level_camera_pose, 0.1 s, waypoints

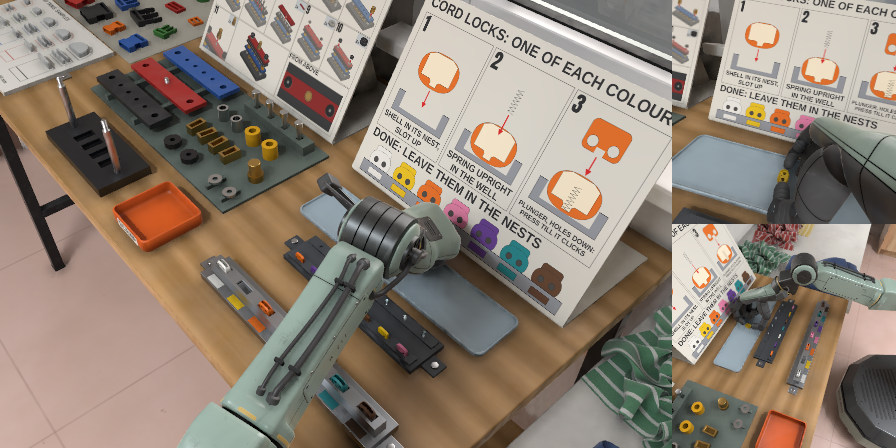R 78 711 669, -24 91 35, 83 0 56, 12, tips 22 34 128, 23 78 131, 8 53 90, -14 49 80. Base. Camera 713, -1 70 72, 100 1 0
R519678417476591535583500556012t500500500i500500500m500500500r500500500 B500500500

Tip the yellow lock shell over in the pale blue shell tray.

R519678417477591534583500556005t500505500i501493500r500500499
